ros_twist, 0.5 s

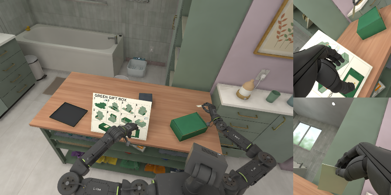R 640 -315 198, 81 32 -49, 54 -9 84, 0, tips 12 34 104, 20 42 105, 5 45 105, -9 36 47, -18 35 43. L 444 220 172, 19 -17 -97, -72 64 -26, 51, tips 13 -7 104, 18 -71 105, 3 -71 106, -11 -72 103, -23 -74 92. Base. Camera -142 258 1074, 70 -12 -70, -9 -99 8

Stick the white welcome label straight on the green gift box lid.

right_twist: {linear: {x: 0.000, y: -0.002, z: 0.000}, angular: {x: 0.00, y: 0.00, z: 0.00}}
right_gripper: {position: 0.000}
right_thumb: {thumb_x: 0.000, thumb_y: 0.000, thumb_z: 0.000}
right_index: {index_x: 0.000, index_y: 0.000, index_z: 0.000}
right_middle: {middle_x: 0.000, middle_y: 0.000, middle_z: 0.000}
right_ring: {ring_x: 0.000, ring_y: 0.000, ring_z: 0.000}
right_little: {little_x: 0.000, little_y: 0.000, little_z: 0.000}
left_twist: {linear: {x: 0.000, y: -0.002, z: 0.001}, angular: {x: 0.00, y: 0.00, z: 0.00}}
left_gripper: {position: 0.051}
left_thumb: {thumb_x: 0.000, thumb_y: 0.000, thumb_z: 0.000}
left_index: {index_x: 0.000, index_y: 0.000, index_z: 0.000}
left_middle: {middle_x: 0.000, middle_y: 0.000, middle_z: 0.000}
left_ring: {ring_x: 0.000, ring_y: 0.000, ring_z: 0.000}
left_little: {little_x: 0.000, little_y: 0.000, little_z: 0.000}
cmd_vel: {linear: {x: -0.026, y: -0.247}, angular: {z: -0.004}}
